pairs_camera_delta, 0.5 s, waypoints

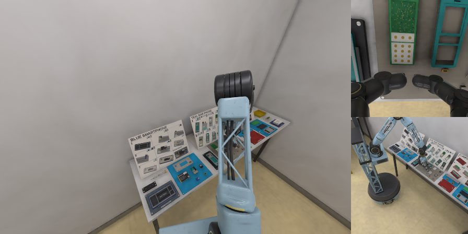R 407 287 963, 5 80 59, 85 -34 39, 8, tips 0 -17 158, 30 122 159, 0 15 160, -30 125 157. Base. Camera 1634, 0 -83 -56

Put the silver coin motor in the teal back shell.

position x=+86 y=+3 z=+6 rotation rx=+0.0 ry=+0.7 rz=-0.1 thumb thumb_x=+0 thumb_y=+0 thumb_z=+0 index index_x=+0 index_y=+3 index_z=-2 middle middle_x=+0 middle_y=+1 middle_z=+0 ring ring_x=+0 ring_y=+0 ring_z=+0 | base forward=+0 left=+0 turn_left=+0.0
